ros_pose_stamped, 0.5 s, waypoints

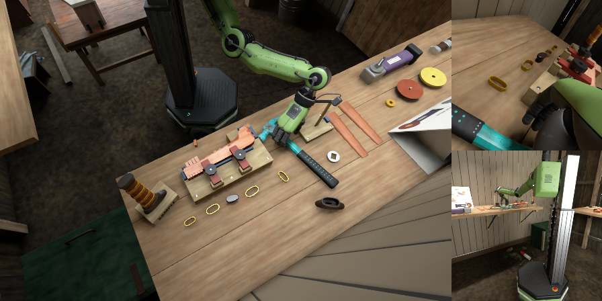R 424 -678 870, 10 -7 -99, -72 -69 -3, 54, tips 15 12 124, 21 81 125, 4 81 125, -13 82 122. Base. Camera 225 -1097 1623, -3 43 -90, 100 5 -1
pose: {position: {x: 0.4241, y: -0.6783, z: 0.8703}, orientation: {x: 0.917, y: -0.394, z: 0.058, w: 0.011}}
gripper: {position: 0.0540}
thumb: {thumb_x: 0.0151, thumb_y: 0.0124, thumb_z: 0.1243}
index: {index_x: 0.0211, index_y: 0.0813, index_z: 0.1252}
middle: {middle_x: 0.0044, middle_y: 0.0815, middle_z: 0.1255}
ring: {ring_x: -0.0125, ring_y: 0.0817, ring_z: 0.1218}
base: {forward: 0.0000, left: 0.0000, turn_left: 0.000}

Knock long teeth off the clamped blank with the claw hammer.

pose: {position: {x: 0.4245, y: -0.6783, z: 0.8675}, orientation: {x: 0.918, y: -0.393, z: 0.054, w: 0.005}}
gripper: {position: 0.0543}
thumb: {thumb_x: 0.0152, thumb_y: 0.0124, thumb_z: 0.1243}
index: {index_x: 0.0211, index_y: 0.0812, index_z: 0.1251}
middle: {middle_x: 0.0044, middle_y: 0.0814, middle_z: 0.1255}
ring: {ring_x: -0.0126, ring_y: 0.0815, ring_z: 0.1218}
